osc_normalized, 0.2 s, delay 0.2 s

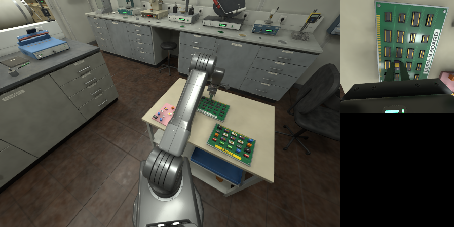R 630 -406 69, 0 0 -100, -88 48 1, 14. Base. Camera -89 -10 737, 66 -6 -75, -9 -100 0

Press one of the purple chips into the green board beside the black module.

[0.002, -0.025, -0.017, 0.005, 0.008, -0.049, 1.00, 0.000, 0.000, 0.000]
